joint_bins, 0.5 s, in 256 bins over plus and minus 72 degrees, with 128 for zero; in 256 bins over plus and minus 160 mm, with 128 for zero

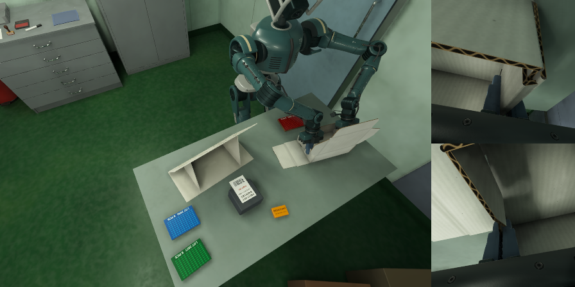R joints 96 8 -123 88 -111 58 -80, 529 -27 42, 41 -6 -91, 16 99 1, 2. L joints 91 44 -120 101 48 -45 73, 552 206 41, 54 -7 -84, 14 99 1, 9. Torso joints 411. Base. Camera 852 -729 988, -50 24 -83, 41 91 1

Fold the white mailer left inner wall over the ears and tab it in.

128 128 128 127 128 128 127 0 123 126 128 124 124 131 129 15 128 128 128 128
